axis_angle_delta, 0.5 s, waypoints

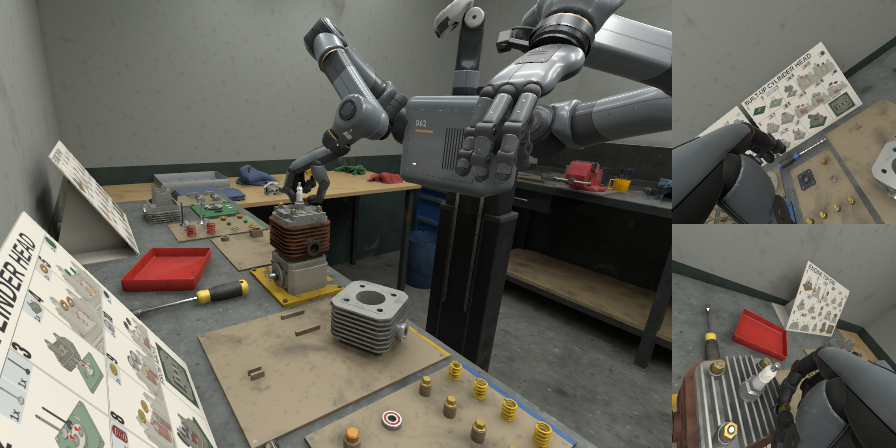R 508 -74 177, -1 -2 -100, 57 -82 1, 0, tips 17 35 107, 25 56 109, 6 43 72, -13 40 64. L 540 371 326, 0 0 -100, -100 0 0, 96, tips 17 13 122, 29 -106 123, 6 -107 125, -18 -107 121. Base. Camera 976 585 379, -62 -73 -29, -77 64 4

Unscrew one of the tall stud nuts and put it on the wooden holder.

right position: 0.4 -0.1 0.0; rotation: 0.01 0.01 1.00 41.6; thumb: 0.1 0.6 -0.2; index: -0.1 -0.6 -0.3; middle: 0.0 0.0 -0.6; ring: 0.0 0.0 -0.5
left position: -0.1 0.0 0.0; rotation: -0.35 -0.93 0.07 0.2; thumb: 0.0 0.0 0.0; index: 0.0 0.0 0.0; middle: 0.0 0.0 0.0; ring: 0.0 0.0 0.0
base: 0.0 0.0 0.0
